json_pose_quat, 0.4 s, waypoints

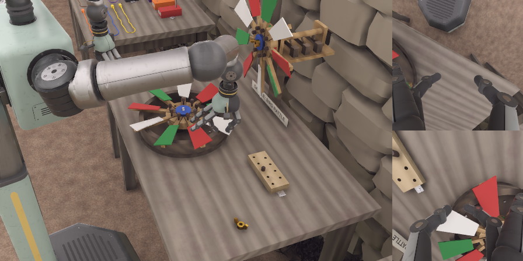R 568 -206 116, -6 4 -100, -88 48 7, 23, tips 0 -21 145, 23 103 129, 0 20 146, -23 103 129. L 362 322 142, 1 -6 -100, -24 97 -6, 65, tips 0 42 145, 23 -103 129, 0 -41 146, -23 -102 129. Base. Camera -103 -1148 1049, 40 66 -63, 86 -51 1
{"right": {"position": [0.568, -0.206, 0.116], "rotation": [0.015, 0.510, -0.860, -0.031], "gripper": 0.023, "thumb": [0.000, -0.021, 0.145], "index": [0.023, 0.103, 0.129], "middle": [0.000, 0.020, 0.146], "ring": [-0.023, 0.103, 0.129]}, "left": {"position": [0.362, 0.322, 0.142], "rotation": [0.000, 0.121, -0.992, 0.032], "gripper": 0.065, "thumb": [0.000, 0.042, 0.145], "index": [0.023, -0.103, 0.129], "middle": [0.000, -0.041, 0.146], "ring": [-0.023, -0.102, 0.129]}, "base": [0.000, 0.000, 0.000]}

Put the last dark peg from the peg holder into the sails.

{"right": {"position": [0.621, -0.356, 0.084], "rotation": [0.013, 0.385, -0.922, -0.029], "thumb": [0.000, -0.022, 0.145], "ring": [-0.023, 0.102, 0.129]}, "left": {"rotation": [0.001, 0.121, -0.992, 0.032], "gripper": 0.066, "ring": [-0.023, -0.102, 0.130]}}
